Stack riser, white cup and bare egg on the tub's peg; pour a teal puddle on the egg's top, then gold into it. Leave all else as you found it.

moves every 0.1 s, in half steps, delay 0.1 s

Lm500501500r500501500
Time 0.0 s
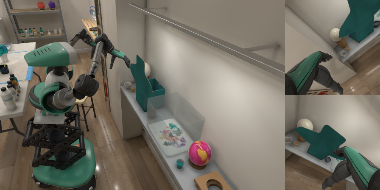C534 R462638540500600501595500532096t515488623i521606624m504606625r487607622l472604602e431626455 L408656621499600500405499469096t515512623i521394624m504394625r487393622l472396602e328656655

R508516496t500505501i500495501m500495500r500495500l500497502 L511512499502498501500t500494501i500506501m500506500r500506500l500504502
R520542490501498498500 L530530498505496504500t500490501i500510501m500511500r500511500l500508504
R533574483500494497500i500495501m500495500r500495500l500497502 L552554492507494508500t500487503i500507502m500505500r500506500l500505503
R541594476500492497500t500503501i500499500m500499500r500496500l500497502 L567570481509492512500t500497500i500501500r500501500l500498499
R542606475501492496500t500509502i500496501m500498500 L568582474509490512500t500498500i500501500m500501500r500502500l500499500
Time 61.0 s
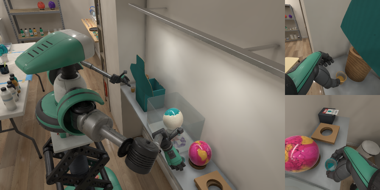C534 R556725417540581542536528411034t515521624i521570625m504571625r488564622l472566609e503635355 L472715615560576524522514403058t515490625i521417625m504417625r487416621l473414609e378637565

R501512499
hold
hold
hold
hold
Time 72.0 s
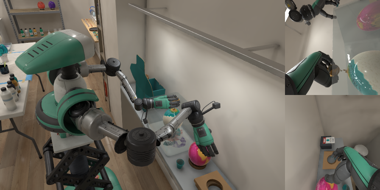C534 R585671401553581526505527404062t515508624i522585625m504585625r487586621l473588610e501621353 L550670478577527557437545564033t515479624i521429625m504431625r487435622l472433609e451636532

hold
hold
L501498504487500506500
L504498507475500511500
L505496512467500517500
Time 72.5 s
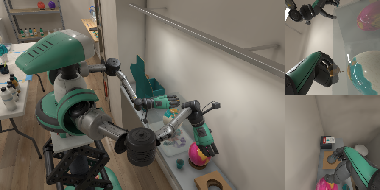C534 R585671401553581526505527404062t515508624i522585625m504585625r487586621l473588610e501621353 L550670478577532556436546561033t515479624i521429625m504431625r487435622l472433609e451636534

L505498512464500519500
L505496512462500521500
L505498512464500519500e488492519
L505496509464502519500e489492515
L505496509462502518500e488492516
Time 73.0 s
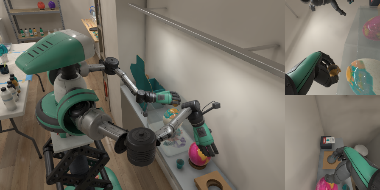C534 R585671401553581526505527404062t515508624i522585625m504585625r487586621l473588610e501621353 L551670480569559542428552546033t515479624i521429625m504431625r487435622l472433609e447636538

L504494510462500518500
L504496513464500519500
L505494512464500519500
L507496510461500519500
L505498509461500519500
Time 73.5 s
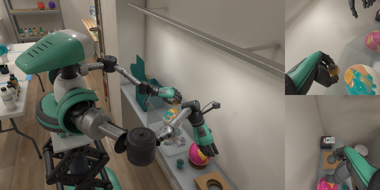C534 R585671401553581526505527404062t515508624i522585625m504585625r487586621l473588610e501621353 L552670482557580519419551529033t515479624i521429625m504431625r487435622l472433609e444635542

L504496510464500519500
L497488511467494514500
L487480512470488511500e486494515
L462474515476478506500e479496522
L441466521481468503500
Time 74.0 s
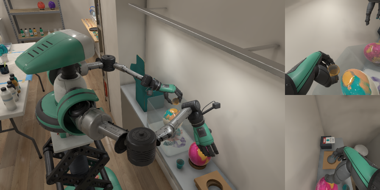C534 R585671402553581526505527404062t515508624i522585625m504585625r487586621l473588610e501621353 L550668483546589496412546510033t515479624i521429625m504431625r487435622l472433609e441634546

L424468523484462501500
L418470525484462501500
L416474532484462501500t502493499
L414478536484460501500e465498526
L414482542486460502500e465494526
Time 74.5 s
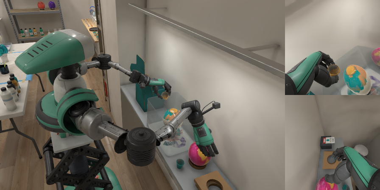C534 R585671401553581526505527404062t515508624i522585625m504585625r487586621l473588610e501621353 L531661490546589497414544476033t515479624i521429625m504431625r487435622l472433609e432635553

L417482545487460501500e465498524
L419488554487460501500e460502525
L423492561487460498500e455502524
L425498570489460497500e448504526
L429502577490460495500e443506524
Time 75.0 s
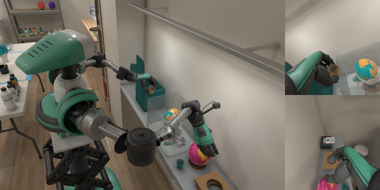C534 R585671401553581526505527404062t515508624i522585625m504585625r487586621l473588610e501621353 L512658503547588502428540443033t516479624i521429625m504432625r487435622l472433609e421635560

L433512584489458494500t499493499e436506525
L437518589490458492500
L441526593492460491500
L442534597492460491500
L445544600492460488500
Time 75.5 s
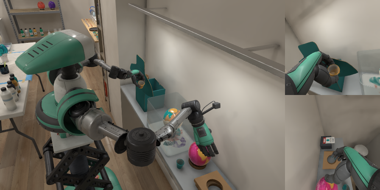C534 R585671401553581526505527404062t515508624i522585625m504585625r487586621l473588610e501621353 L496662525551586511455537419033t515479624i521430625m504431625r487435622l472433609e402638565

L448550598492462488500e420504507
L450558594494464487500e429498502
L451562589494464487500
L453570588492466485500
L457572587492468485500
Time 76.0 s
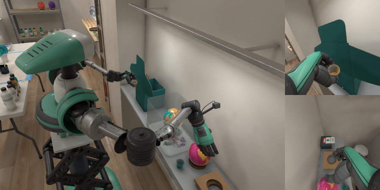C534 R585671401553581526505527404062t515508624i522585625m504585625r487586621l473588610e501621353 L484675549554581522487534407033t515479624i521430625m504431625r487435622l472433609e384639566

L461574589494472487500
L464574589492474488500
L471574591492476488500
L477572591492480488500
L485570597492484491500
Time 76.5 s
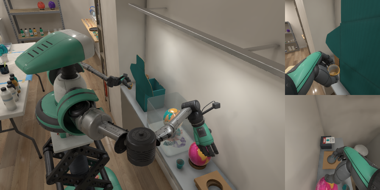C534 R585671401553581526505527404062t515508624i522585625m504585625r487586621l473588610e501621353 L476694572558576529513527405033t515479624i521430625m504431625r487435622l472433609e375640564

L490566600493488493500
L500562602493492495500
L506560602493498495500e515506502
L514556600493500498500
L518556594493502498500t502493499
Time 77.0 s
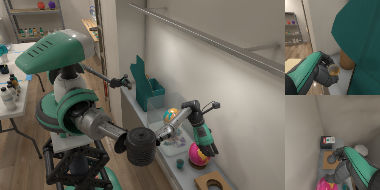C534 R585671402553581526505527404062t515508624i522585625m504585625r487586621l473588610e501621353 L475711597560575529521520404033t515479624i521430625m504431625r487435622l472433609e377642564

L520558582493502501500
L517560570494502500500
L515554546494500500500
L510544523
L505528506497498500500
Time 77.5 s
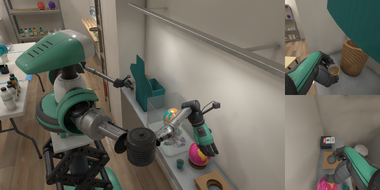C534 R585671402553581526505527404062t515508624i522585625m504585625r487586621l473588610e501621353 L479725615560576524521514403033t516479624i521429625m504431625r487435622l472433609e385648564

L501518501
L501508499500498500500
L501504499t499493499
hold
hold
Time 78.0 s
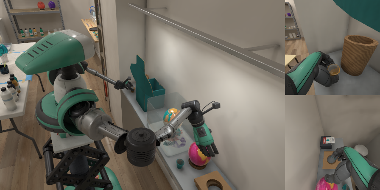C534 R585671401553581526505527404062t515508624i522585625m504585625r487586621l473588610e501621353 L480729615560576524522513403033t516478624i521429625m504432625r487435622l472433609e387650563

hold
Lt499496500i500503500m500501500
L500500500t500499500i500501500m500501500
Lt500501500i500499500m500499500r500499500l500499500
Lt500502500i500498500m500498500r500498500l500498500
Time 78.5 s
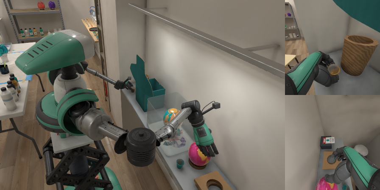C534 R585671401553581526505527404062t515508624i522585625m504585625r487586621l473588610e501621353 L480729615560576524522513403034t516479624i521429626m504431625r487435622l472433609e387650563

Lt500502500i500498500m500497500r500497500l500497500
Lt500503500i500497500m500497500r500497500l500497500
Lt500507500i500493500m500491500r500489500l500490500
L499494499t499511500i500488500m500487500r500484500l500482500
L486478494t499509500r500484500l501486500
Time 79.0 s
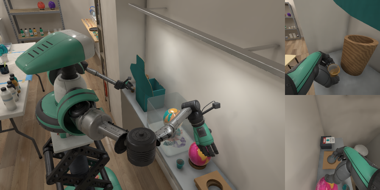C534 R585671402553581526505527404062t515508624i522585625m504585625r487586621l473588610e501621353 L480729615560576524522513403046t516485625i521423626m504424625r487427622l472425610e387650563

L472460487m500493500
L468448470l500497499
L472450450
L486464424501502499500
L498480405e487486501
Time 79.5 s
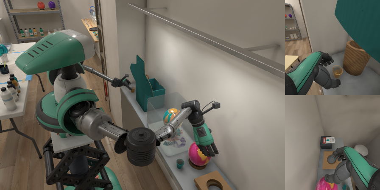C534 R585671402553581526505527404062t515508624i522585625m504585625r487586621l473588610e501621353 L473719608560576524522514403062t515492624i521415626m504415625r487414622l473412609e377643564

L509492393
L511494393
L509496390499500499500
L506492390
L504490391
